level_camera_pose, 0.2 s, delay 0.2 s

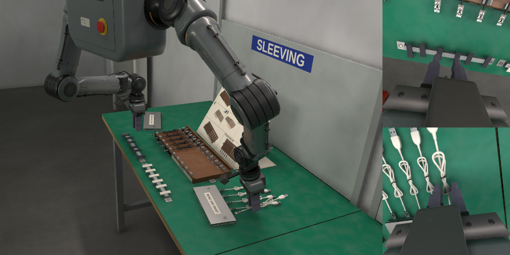R 247 765 1068, 22 97 6, 27 0 -96, 20. L -218 713 1564, 0 100 0, 42 0 -91, 26. Base. Camera 809, 2 41 91, 100 -4 0
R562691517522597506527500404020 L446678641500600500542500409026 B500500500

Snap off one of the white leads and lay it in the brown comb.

R560689520519598506529500404000
